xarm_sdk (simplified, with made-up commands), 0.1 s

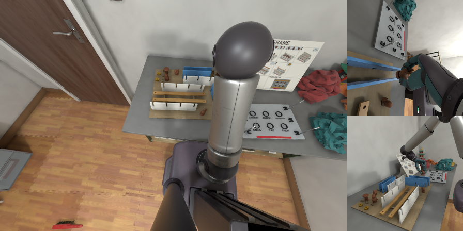R 415 -71 143, -37 10 -92, -36 -93 5, 21, tips 15 30 124, 24 66 125, 6 66 125, -10 42 56, -22 42 51. Base. Camera 4 163 671, 44 6 -90, 14 -99 0
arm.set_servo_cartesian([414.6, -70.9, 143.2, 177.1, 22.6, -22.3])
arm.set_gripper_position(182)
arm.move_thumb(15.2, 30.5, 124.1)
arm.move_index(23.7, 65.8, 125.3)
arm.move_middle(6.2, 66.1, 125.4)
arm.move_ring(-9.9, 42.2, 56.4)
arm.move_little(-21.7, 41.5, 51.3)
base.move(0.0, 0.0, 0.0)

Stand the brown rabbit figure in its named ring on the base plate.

arm.set_servo_cartesian([403.5, -143.7, 142.7, 175.9, 23.7, -44.6])
arm.set_gripper_position(52)
arm.move_thumb(16.1, 43.9, 120.1)
arm.move_index(22.7, 58.8, 123.5)
arm.move_middle(6.0, 58.4, 122.5)
arm.move_ring(-10.0, 41.5, 56.9)
arm.move_little(-21.4, 41.5, 51.3)
base.move(0.0, -0.1, 0.0)
